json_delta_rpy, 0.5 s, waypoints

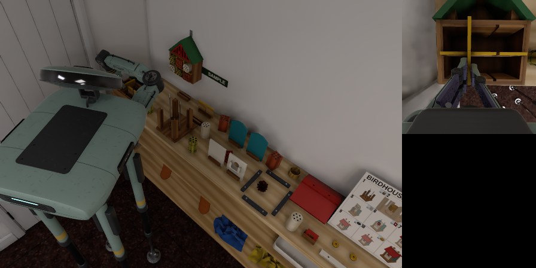R 771 220 106, 30 -17 -94, -49 -87 0, 5. Base. Camera -502 -506 1187, 67 11 -73, 22 -97 6

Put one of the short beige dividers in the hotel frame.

{"arm": {"position": {"x": -0.1, "y": 0.0, "z": -20.8}, "rotation": {"roll": 0.0, "pitch": -0.1, "yaw": 0.0}, "grip": 0.00}}
